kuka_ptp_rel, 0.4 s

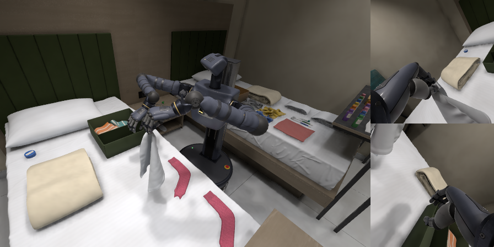R joints 107 65 -100 130 52 -76 65, 512 -252 783, 18 -15 -97, 98 6 17, 40, tips 15 19 124, 21 74 126, 4 74 125, -12 75 122, -28 77 109. L joints 111 30 -83 78 95 -50 12, 657 27 1002, 30 -28 -91, -68 61 -41, 0, tips 16 -38 125, 22 -53 126, 4 -50 126, -13 -47 121, -28 -49 109. Torso joints 415. Base. Camera 1055 478 1437, -68 -47 -56, -60 79 7

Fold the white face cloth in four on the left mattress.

R: GRIP(40.6)
